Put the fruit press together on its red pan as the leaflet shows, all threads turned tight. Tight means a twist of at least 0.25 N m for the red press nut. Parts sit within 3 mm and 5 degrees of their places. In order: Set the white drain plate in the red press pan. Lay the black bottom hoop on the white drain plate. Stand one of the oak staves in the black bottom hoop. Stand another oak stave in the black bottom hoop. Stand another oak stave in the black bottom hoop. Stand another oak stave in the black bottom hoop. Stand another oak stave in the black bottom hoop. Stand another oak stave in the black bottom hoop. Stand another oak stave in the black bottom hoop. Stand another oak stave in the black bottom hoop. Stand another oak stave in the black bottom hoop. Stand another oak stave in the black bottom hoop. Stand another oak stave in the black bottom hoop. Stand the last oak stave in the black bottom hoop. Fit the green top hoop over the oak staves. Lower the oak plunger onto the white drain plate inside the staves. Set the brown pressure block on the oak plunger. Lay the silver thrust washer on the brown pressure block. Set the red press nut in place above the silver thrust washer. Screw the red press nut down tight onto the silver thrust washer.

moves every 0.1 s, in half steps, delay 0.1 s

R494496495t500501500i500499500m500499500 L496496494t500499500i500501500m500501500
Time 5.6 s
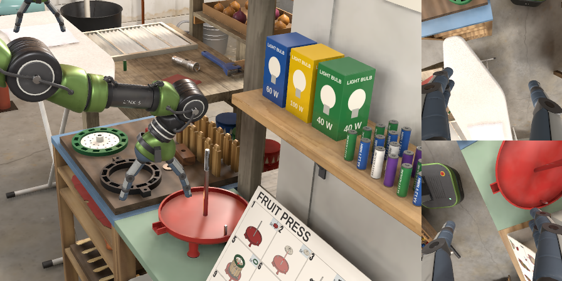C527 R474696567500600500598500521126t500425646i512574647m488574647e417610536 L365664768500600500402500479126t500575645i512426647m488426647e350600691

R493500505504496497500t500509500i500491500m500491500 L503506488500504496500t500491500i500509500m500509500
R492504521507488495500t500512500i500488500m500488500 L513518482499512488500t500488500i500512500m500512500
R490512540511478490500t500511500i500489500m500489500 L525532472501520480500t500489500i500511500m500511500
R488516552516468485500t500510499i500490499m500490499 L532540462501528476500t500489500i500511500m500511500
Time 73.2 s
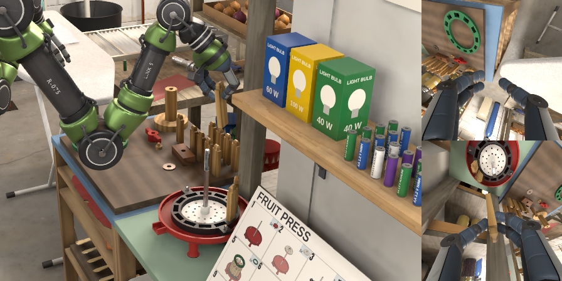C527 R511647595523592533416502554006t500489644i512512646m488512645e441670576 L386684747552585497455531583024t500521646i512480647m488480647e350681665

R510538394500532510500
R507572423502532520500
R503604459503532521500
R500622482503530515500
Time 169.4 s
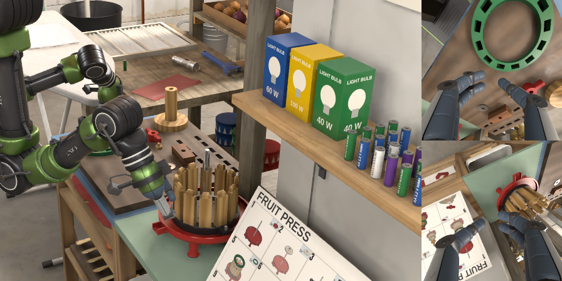C527 R483684536533585540470469590022t500480645i512519647m488519646e399681567 L430715694507600496538501592022t500520645i512481647m488481646e337680663

L430544572507510511500
L448544553507508511500
L470540530504506508500
L487532513
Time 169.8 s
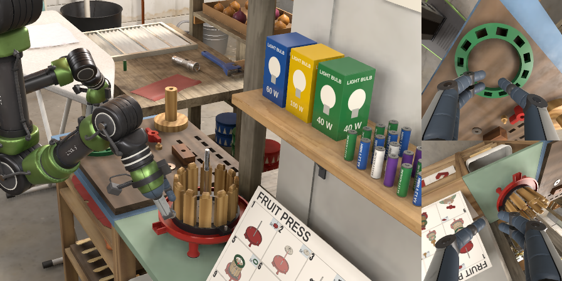C527 R483684536533585540470469590022t500480645i512519647m488519646e399681567 L420723704501600499543500590022t500520645i512481647m488481646e332679659

L495522503502502501500
L497512500
hold
L498502499
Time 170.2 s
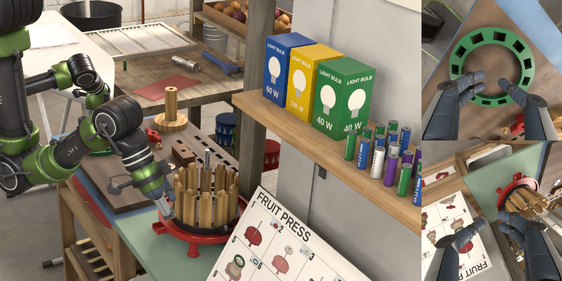C527 R483684536533585540470469590022t500480645i512519647m488519646e399681567 L420726705500600500544500590022t500520645i512481647m488481646e332679659

hold
hold
hold
L499518502t500505500i500496500m500495500
L499534502t500513500i500487500m500487500
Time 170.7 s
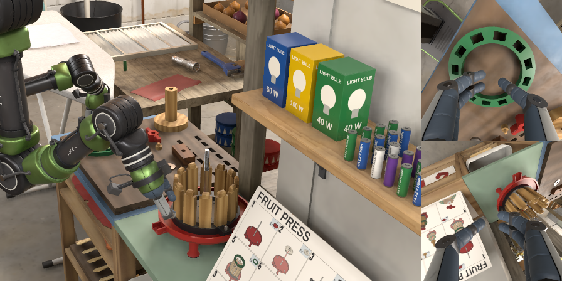C527 R483684536533585540470469590022t500480645i512519647m488519646e399681567 L420726704500600500544500590022t500520645i512481647m488481646e331679659

L499540502t500520500i500479500m500479500
L500532500t500525500i500474500m500475500
L498520499m500481500
L498512499
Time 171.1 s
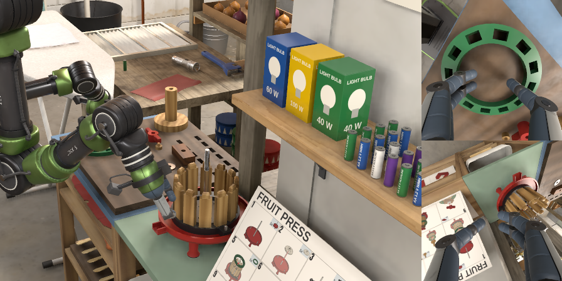C527 R483684536533585540470469590022t500480645i512519647m488519646e399681567 L420732705500600500543500590068t500543646i512458647m488459647e331679659

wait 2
Li500497500
Li500496500
hold
Lt500504500i500492500m500496500
Lt500510500i500484500m500489500
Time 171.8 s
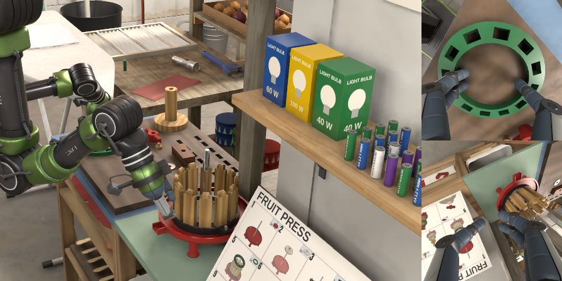C527 R483684536533585540470469590022t500480645i512519647m488519646e399681567 L420733705500600500544500590081t500550645i512453646m488452646e332679659

Li500483499m500487500
Lt500507500i500486499m500488500
Lt500508499i500486498m500492499
Lt500510499i500486498m500492499
Lt500513498i500486497m500492498
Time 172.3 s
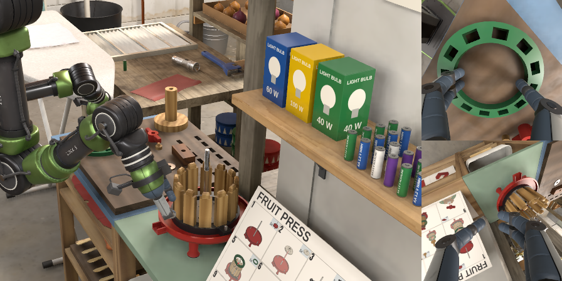C527 R483684536533585540470469590022t500480645i512519647m488519646e399681567 L420733705500600500544500590091t500552647i512445648m488444647e332679659

Lt500514498i500485497
Lt500516497m500491498
L497496500t500517497i500484496
L497488500t500518497i500483496m500490498
L497476500t500520496i500482496
L498466499t500521495i500481495m500489497
L498464499t500522494m500488497
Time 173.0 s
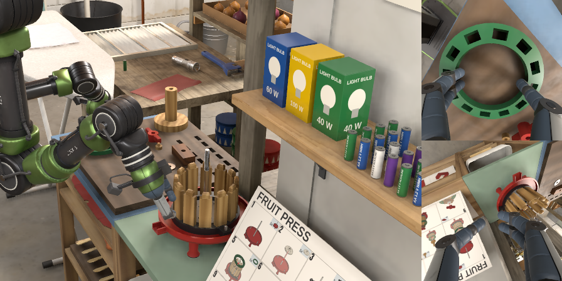C527 R483684537533585540470469590022t500480645i512519647m488519646e399681567 L420730705500600500544500590092t500553647i512445648m488445647e331679659

L498470499t500522494i500480495m500487497
Lt500523493i500479494
Lt500524493i500478494m500485496
Lt500525492i500477493
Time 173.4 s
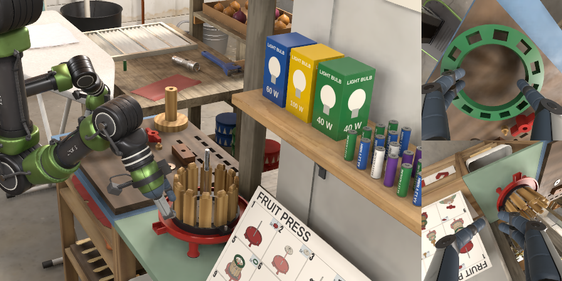C527 R483684536533585540470469590022t500480645i512519647m488519646e399681567 L420727704500600500544500590092t500555646i512446647m488446647e332679659

L499496502t500525492i500476493m500483496
Lt500526492i500475493m500482496
Lt500526492i500473493m500481496
Lt500527491i500472492m500480495
Lt500528491i500471492m500479495
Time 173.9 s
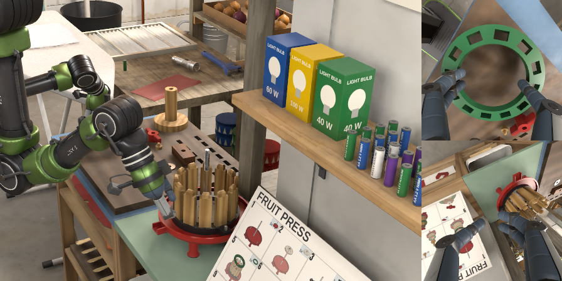C527 R483684536533585540470469590022t500480645i512519647m488519646e399681567 L420726705500600500544500590092t500555646i512447647m488446647e332679659

L498498499t500529491i500470492m500478495
Lt500530491i500469491m500477495
Lt500531490m500476494
Li500468490m500476494
Lt500532489i500467489m500475493
Lt500533489i500466489m500474493
Lt500534489i500465489m500473493
Lt500535488i500464488m500472492
L498496499t500536488i500463488
L510488482t500536487i500463487m500471491
L527474460500504500500i500462487m500470491
L549460434502508501500i500461486m500469491
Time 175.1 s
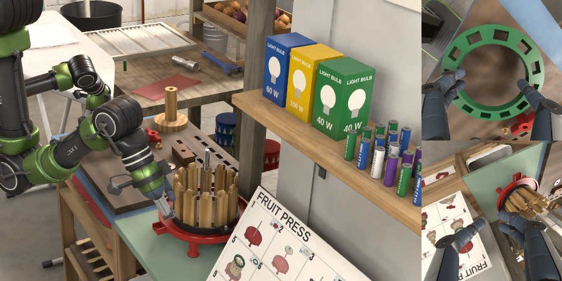C527 R483684536533585540470469590022t500480645i512519647m488519646e399681567 L422725702500600500544500590092t500555647i512446647m488446647e332679660

L564448416502510501500i500460485m500469490
L572442406500512503500i500459485m500468490
L574440401499512502500i500459484m500467489
L574440401499512502500i500458484
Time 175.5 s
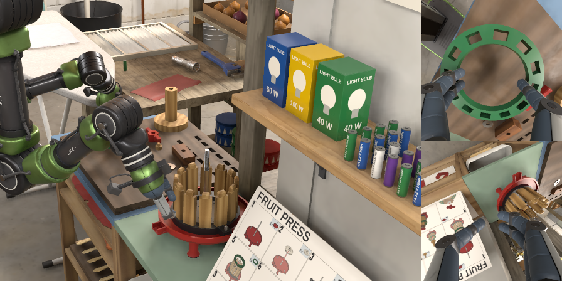C527 R483684536533585540470469590022t500480645i512519647m488519646e399681567 L433716687499600501550500587092t500554647i512446647m488445647e342680665

L573440399499512502500i500458483m500466488
L574440401499512502500i500457483
L573440399499512502500m500465488
L574438401500512500500
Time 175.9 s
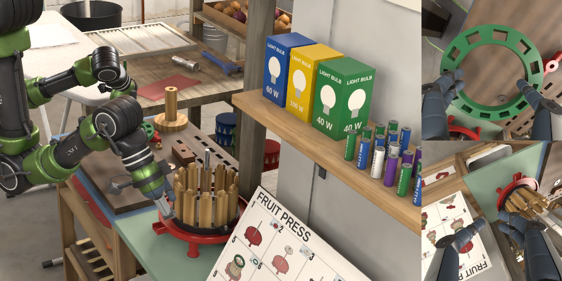C527 R483684536533585540470469590022t500480645i512519647m488519646e399681567 L446707670498600501556500583092t500553647i512445647m488444647e358681665

L574440401500512500500i500457482m500465487
L574440401500512500500m500465487
L574440401499512502500i500457481
L574438401500512503500i500457481m500465487
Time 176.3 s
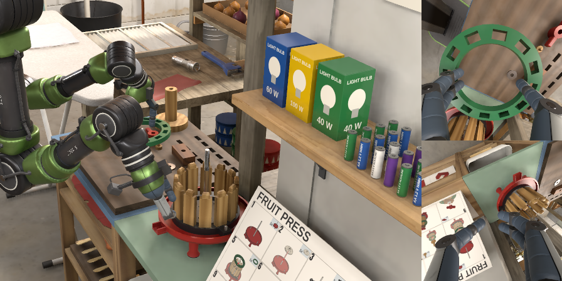C527 R483685536533585540471469590022t500480645i512519647m488519646e399681567 L460697653497600502561500579092t500552647i512444647m488443647e375677659

L573438402500512503500i500457481
L573438402499512502500i500457481m500465486
L573440402500512500500
L572438401500512500500m500465486
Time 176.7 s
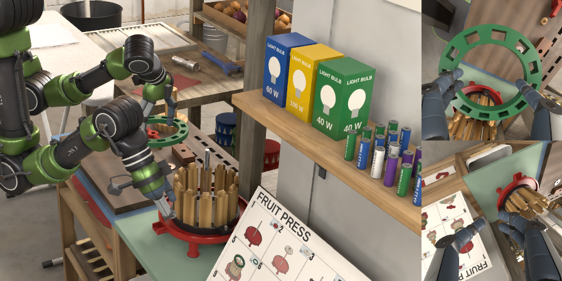C527 R483685536533585540471469590022t500480645i512519647m488519646e399681567 L473687636496600503567501574092t500551647i512443647m488442646e391670650

L572438401500512500500t500540486m500465487
L572438401499512502500
L573438402499512502500
L573438402500512500500
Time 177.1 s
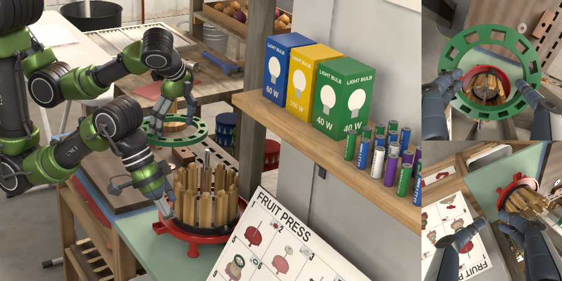C527 R483685536533585540471469590022t500480645i512519647m488519646e399681567 L486677619494600503572502570092t500551647i512442647m488442646e406658639

L573440402500512500500
L572458404500512500500
L569482407499514502500
L553532430500516500500
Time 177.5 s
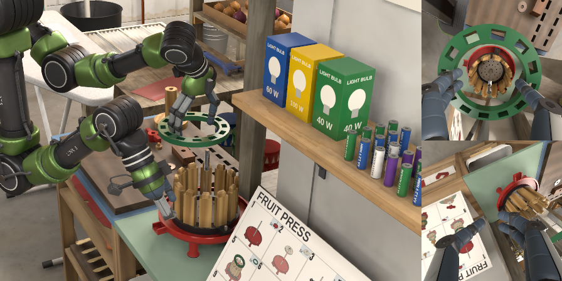C527 R483685536533585540471469590022t500480645i512519647m488519646e399681567 L499670602493600504577502564092t500551647i512442647m488442646e417642628

L533578454500516500500
L511608480500514500500m500465487
L502610494498510499500
L499586502498508499500
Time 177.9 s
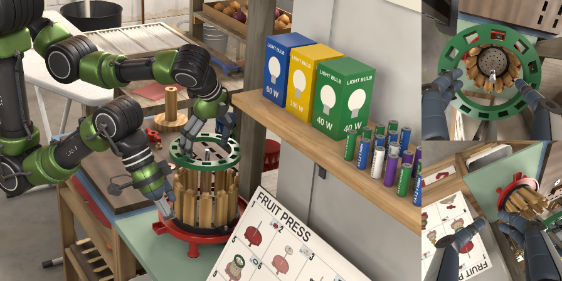C527 R483685536533585540470469590022t500480645i512519647m488519646e399681567 L503685596493600505582503557092t500550647i512442646m488441647e418638626

L497560503
L497532503
L496516502i500459482
hold
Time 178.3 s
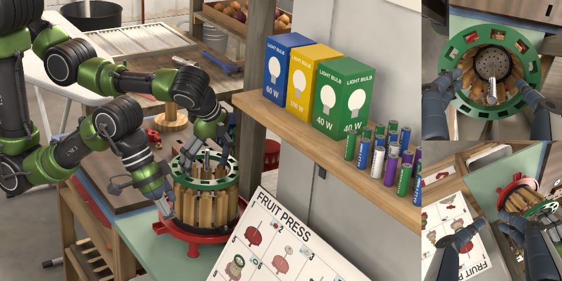C527 R483685536533585540470469590022t500480645i512519647m488519646e399681567 L503693596493600505583503556092t500550647i512442646m488441647e417640627

hold
hold
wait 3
L499502504
L502506507501500496500
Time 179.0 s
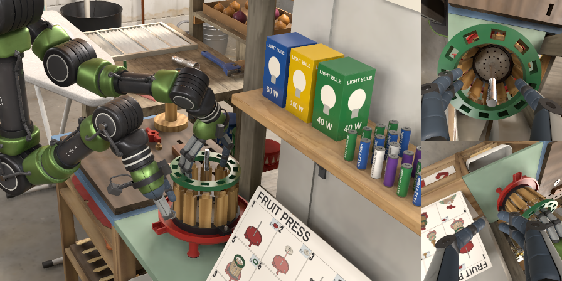C527 R483685536533585540470469590022t500480645i512519647m488519646e399681567 L503694596494600505583503556092t500550647i512442646m488441647e417640627

L502510507
L501512506
L497514503
L496518502
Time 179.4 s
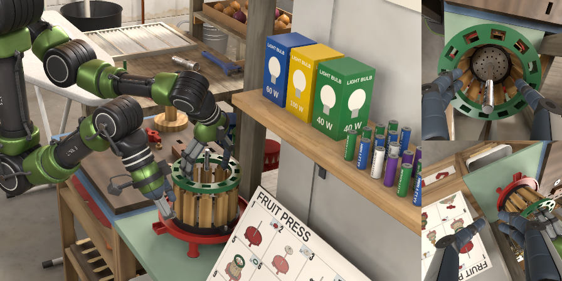C527 R483685536533585540470469590022t500480645i512519647m488519646e399681567 L504696597495600506583501556092t500550647i512442646m488441647e417641627

L496518502i500460483
L497516500
L497510500
L497506500
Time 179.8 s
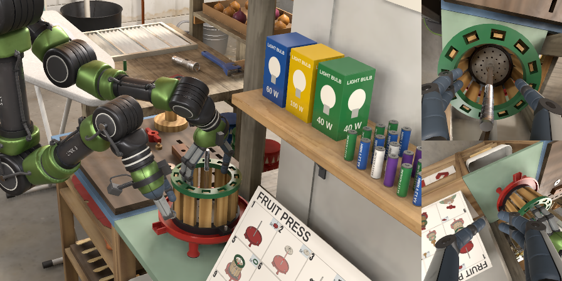C527 R483685536533585540470469590022t500480645i512519647m488519646e399681567 L504700597495600506583501556092t500550647i512442647m488442647e417641627

hold
hold
L496498502
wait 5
L495498503m500466486
hold
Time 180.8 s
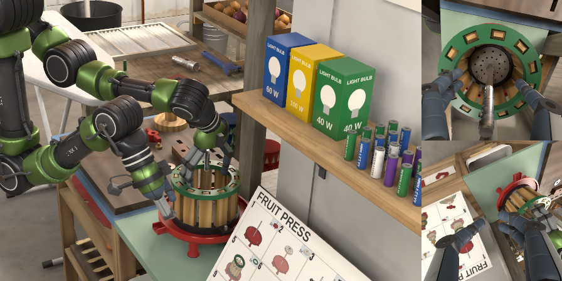C527 R483685536533585540470469590022t500480645i512519647m488519646e399681567 L504700597495600506583501556092t500550647i512442647m488442647e417641627

hold
hold
hold
L497496500t500506498i500498499m500499499
Lt500495499i500509500m500509500
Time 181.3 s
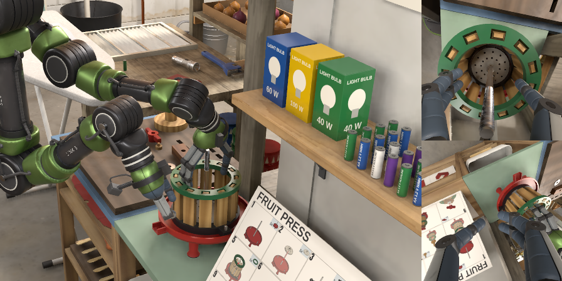C527 R483685536533585540470469590022t500480645i512519647m488519646e399681567 L504700597495600506583501556092t500550647i512442646m488442646e417641627

L497494500t500493499i500512500m500512500
L497490503t500490499i500513500m500513500
L495468503t500489499i500513500m500513500
L491448508500496500500t500495500i500512500m500512500
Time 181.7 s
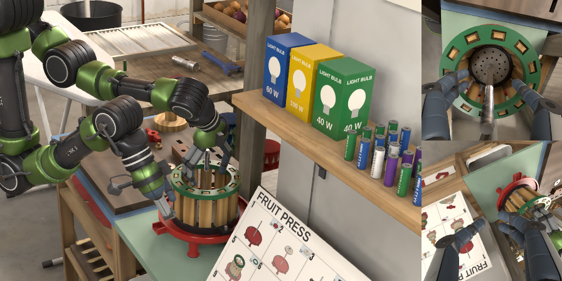C527 R483685536533585540470469590022t500480645i512519647m488519646e399681567 L504699597495600506583501556069t500541645i512456646m488455646e417641628

L474450528498494499500t500496500i500505500m500505500
L454468553498492499500i500504500m500505500
L431490578498492499500t500487498i500508499m500508499
L418500590500490500500t500499500i500502500m500502500
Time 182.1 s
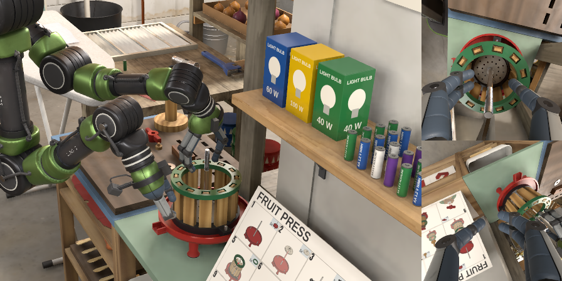C527 R483685536533585541470469590022t500480645i512519647m488519646e399681567 L498692604496600504581501559055t500535645i512464646m488464646e411651633

L413504599500488500500
L413506605500488500500m500498501
L420506610500488500500
L426504615500486500500
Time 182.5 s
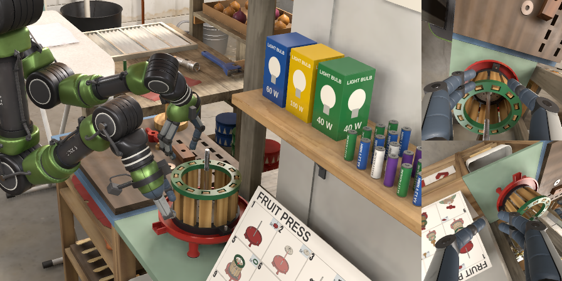C527 R483684536533585541470469590022t500480645i512519647m488519646e399681567 L484693621496600503577500564056t500537645i512464646m488464647e398665643

L438502622500486500500
L450502627500486500500
L460500630500486500500
L469500632501488498500
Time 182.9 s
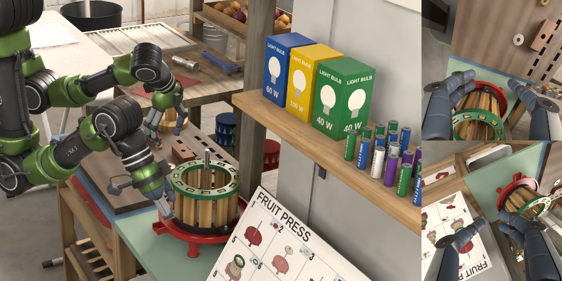C527 R483684536533585540470469590022t500480645i512519647m488519646e399681567 L475694642497600503571501570056t500537645i512464646m488464647e388672653

L477498634500488497500
L484498635500490497500
L490496637500488500500
L496496637500490500500
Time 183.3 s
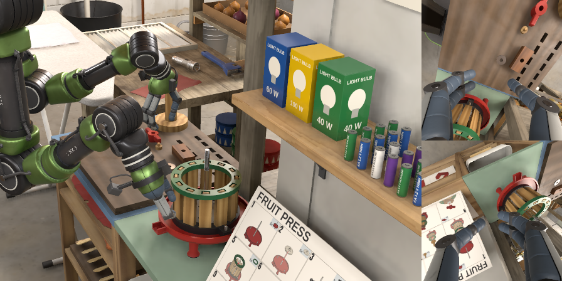C527 R483684536533585540470469590022t500480645i512519647m488519646e399681567 L472694665498600502566500575056t500537645i512464646m488464647e384675662

L500494638501488498500
L502494636500488497500
L502494636500488497500
L502494636500488497500
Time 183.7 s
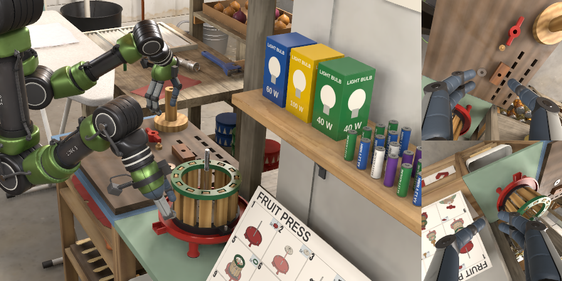C527 R483685536533585540470469590022t500480645i512519647m488519646e399681567 L472693689498600501561501579056t500537645i512464646m488464647e385674669

L502494636501488498500
L502494636501488498500
L502494636501488498500
L503494635500488497500
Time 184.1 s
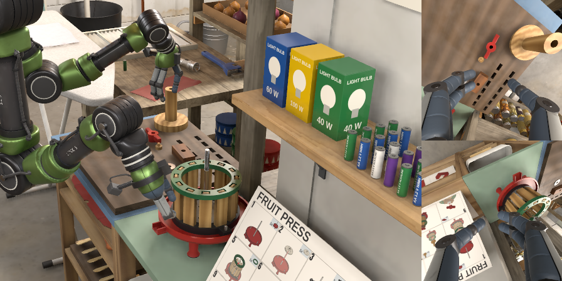C527 R483684536533585540470469590022t500480645i512519647m488519646e399681567 L473692712499600501555500584056t500537645i512464646m488464647e388672676

L503494635500490497500
L501496631500490497500
L501506615501490498500
L499518590501490498500
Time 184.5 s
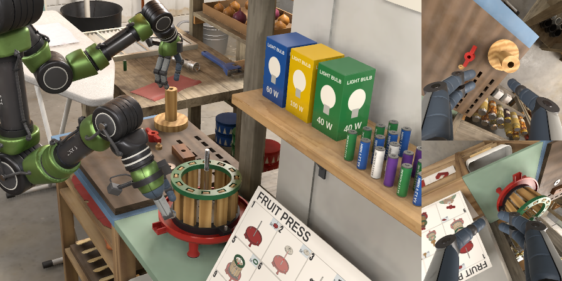C527 R483684536533585540470469590022t500480645i512519647m488519646e399681567 L474692734500600500550500587056t500537645i512464646m488464647e393669686

L499526554501492498500
L498526524
L498520506
L496512499
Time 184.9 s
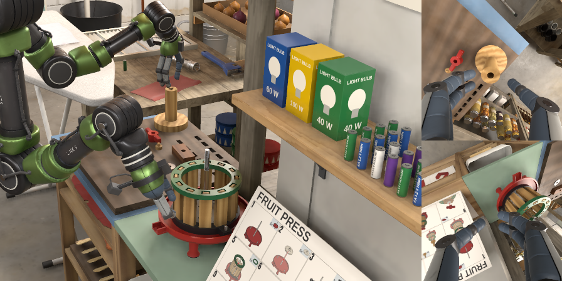C527 R483684536533585540470469590022t500480645i512519647m488519646e399681567 L474696741500600500547500588056t500537645i512464646m488464647e393668688

L498504499500500500500
hold
hold
hold
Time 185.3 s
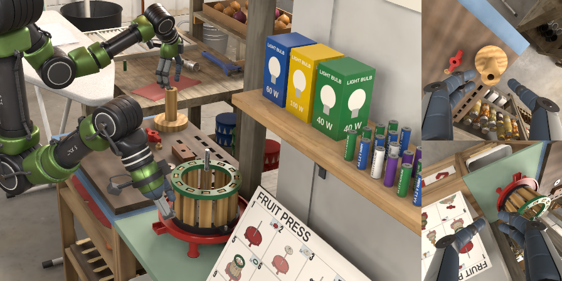C527 R483684536533585540470469590022t500480645i512519647m488519646e399681567 L474697741500600500547500588056t500537645i512464646m488464647e393668688

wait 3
L498500499
hold
hold
L500520497
L500540497
L498548496
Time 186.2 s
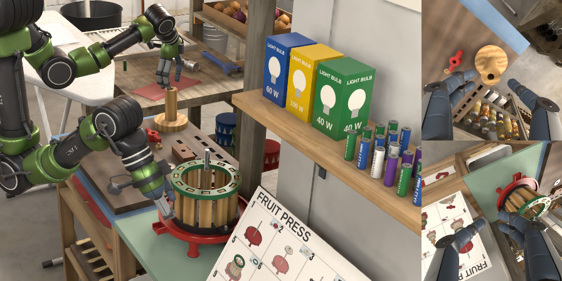C527 R483684536533585540470469590022t500480645i512519647m488519646e399681567 L474699741500600500547500588056t500537645i512464646m488464647e392668688

L498538499
L497524500
L497514500
hold
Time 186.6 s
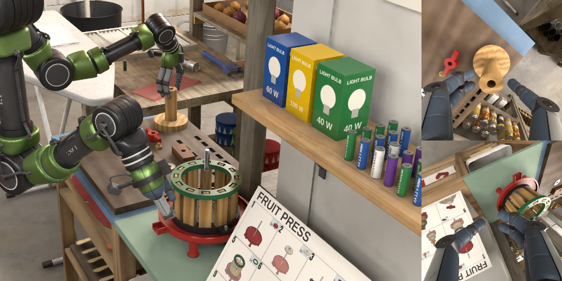C527 R483684536533585540470469590022t500480645i512519647m488519646e399681567 L475705741500600500547500588056t500537645i512464646m488464647e391669687

hold
hold
L499498502t500496500i500504500m500504500
L497496503t500488500i500512500m500512500
Lt500488500m500512500
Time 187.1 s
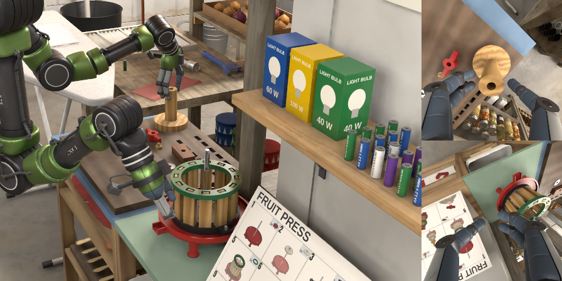C527 R483684536533585540470469590022t500480645i512519647m488519646e399681567 L474706741500600500547500588052t500535645i512466646m488466647e391669687

L497500500t500499500i500501500m500501500
Lt500491498i500507499m500508498
L498496499t500480493i500515496m500516495
L497476500t500469486i500525491m500525491
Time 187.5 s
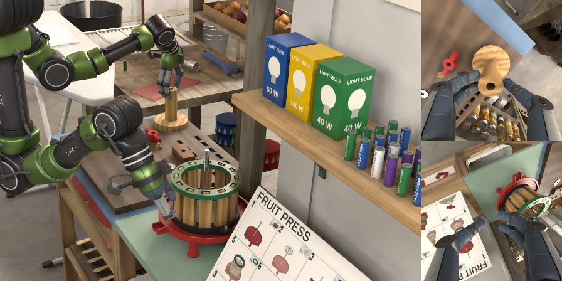C527 R483684536533585540470469590022t500480645i512519647m488519646e399681567 L474706741500600500547500588034t500525645i512475646m488475646e391669687

L498454496500502500500t500470486i500524491m500525491
L504436473500508500500t500473488
L513428443500514500500t500474489i500523492
L520430413500516500500t500475489
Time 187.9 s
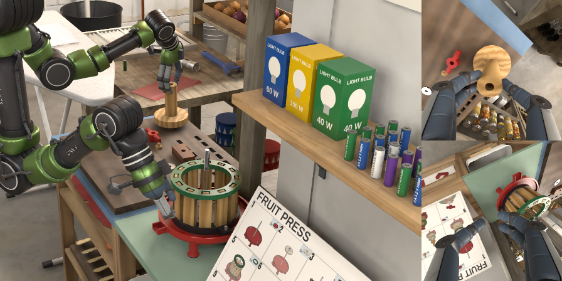C527 R483684537533585540470469590022t500480645i512519647m488519646e399681567 L475699739500600500549500587030t500523644i512476646m488475646e392668686

L524434393500516500500
L526438381500516500500t500475490m500524492
L528440378500518500500
L528442378500518500500
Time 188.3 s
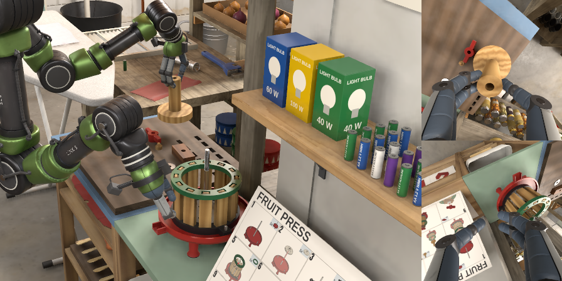C527 R483684536533585540471469590022t500480645i512519647m488519646e399681567 L479688721500600500557500582030t500523644i512476646m488475646e395668680

L527442380498518499500i500522493
L527442380497518500500
L527440380497518500500t500476490i500521493m500523492
L527442380499520502500
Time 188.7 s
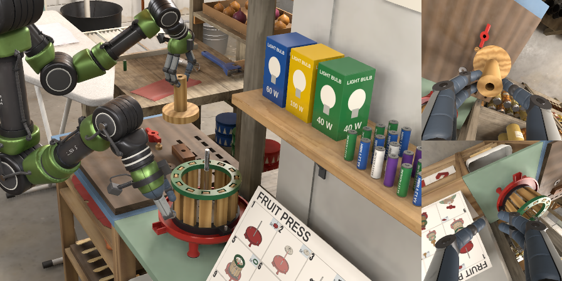C527 R483684536533585540470469590022t500480645i512519647m488519646e399681567 L484679700500600500565500576030t500523644i512476646m488475646e400666673

L527440380500520500500t500477491m500522493
L527442380500520500500
L527440380498518499500i500520493
L526442381498518499500t500478491
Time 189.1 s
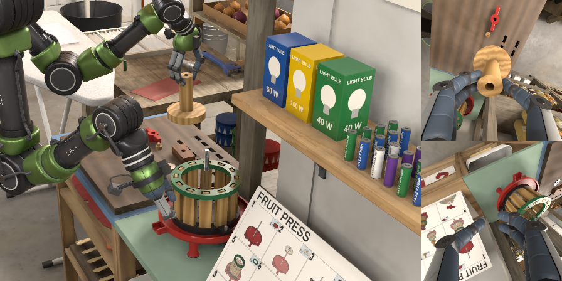C527 R483685536533585540471469590022t500480645i512519647m488519646e399681567 L490669679500600500574500567031t500523644i512476646m488475646e407662666

L526440381498518499500t500478492m500521493
L526440381500518500500
L527440380500518500500
L527442380500518500500
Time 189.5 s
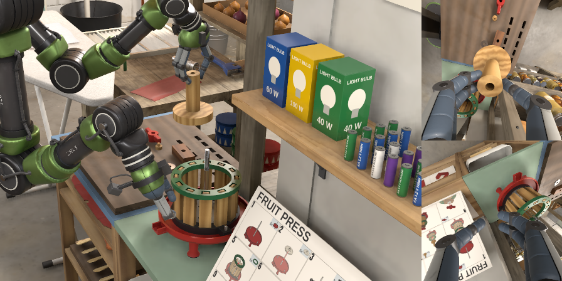C527 R483685536533585540471469590022t500480645i512519647m488519646e399681567 L495659659500600500581500559031t500523644i512476646m488475646e414656656

L526442381498516499500
L526442381498514499500
L524442380498514499500
L523442379500516500500t500479492i500519493m500520493
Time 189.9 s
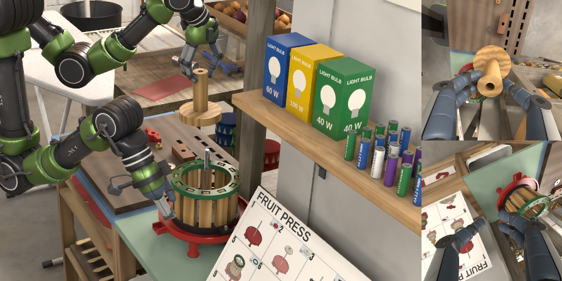C527 R483685536533585540471469590022t500480645i512519647m488519646e399681567 L500650638500600500586500551031t500523644i512476646m488475646e420647645

L520444379500516500500
L518446378500518500500
L514450377498522499500
L506464373498524499500
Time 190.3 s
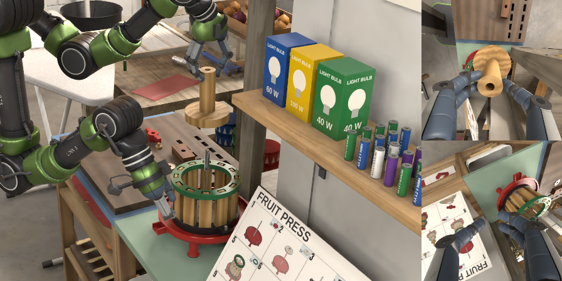C527 R483685536533585540471469590022t500480645i512519647m488519646e399681567 L504641617500600501590500543031t500523644i512476646m488475646e424636634

L497484378498526499500
L491522407498522499500
L492552444498520499500
L494560479
